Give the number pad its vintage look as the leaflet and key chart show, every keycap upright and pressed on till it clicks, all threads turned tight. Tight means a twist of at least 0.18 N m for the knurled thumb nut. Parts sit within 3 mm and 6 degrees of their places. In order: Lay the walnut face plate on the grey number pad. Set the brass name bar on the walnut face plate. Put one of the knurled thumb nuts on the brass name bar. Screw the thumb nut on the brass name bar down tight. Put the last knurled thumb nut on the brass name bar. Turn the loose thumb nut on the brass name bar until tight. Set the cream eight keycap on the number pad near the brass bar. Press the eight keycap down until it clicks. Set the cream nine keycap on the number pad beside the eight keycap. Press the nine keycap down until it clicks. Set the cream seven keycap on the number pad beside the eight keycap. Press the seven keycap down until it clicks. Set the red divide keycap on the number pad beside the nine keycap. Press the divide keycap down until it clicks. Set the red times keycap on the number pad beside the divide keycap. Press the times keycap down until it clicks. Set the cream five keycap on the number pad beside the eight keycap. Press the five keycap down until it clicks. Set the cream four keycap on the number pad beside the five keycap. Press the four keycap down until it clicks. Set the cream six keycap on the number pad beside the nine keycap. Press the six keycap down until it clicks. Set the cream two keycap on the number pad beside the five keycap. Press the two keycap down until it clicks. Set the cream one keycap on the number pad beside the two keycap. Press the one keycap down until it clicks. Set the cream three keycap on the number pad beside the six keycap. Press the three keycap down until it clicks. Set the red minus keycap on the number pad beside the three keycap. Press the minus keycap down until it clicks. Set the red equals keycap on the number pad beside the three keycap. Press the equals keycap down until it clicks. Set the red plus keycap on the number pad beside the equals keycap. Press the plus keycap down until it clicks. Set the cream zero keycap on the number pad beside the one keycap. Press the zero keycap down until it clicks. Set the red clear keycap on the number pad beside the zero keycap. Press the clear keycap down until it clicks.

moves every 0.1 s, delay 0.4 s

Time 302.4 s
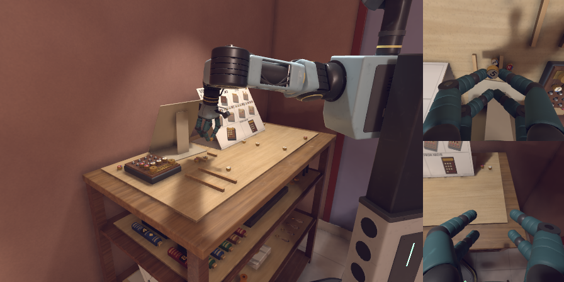C519 R654570560441561553567500575048t519468631i519532631m481532631r481468631e750521491 L493579485488599511443502418013t519513631i519484630m481495630r481505630e512510404

L428511471499475504500
L441510481497482504500
L457510489496489504500
L476507496
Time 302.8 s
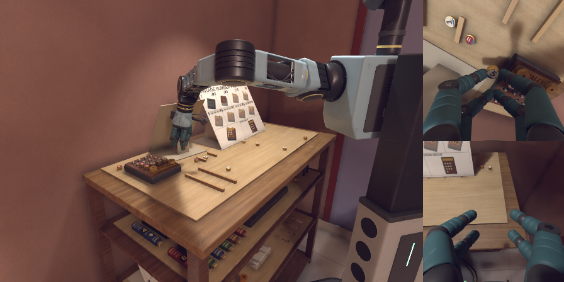C519 R653570560441561553567500575048t519468631i519532631m481532631r481468631e750521491 L468582470481598507482504402013t519513631i519484630m481495630r481505630e514508402

hold
hold
hold
L501499500
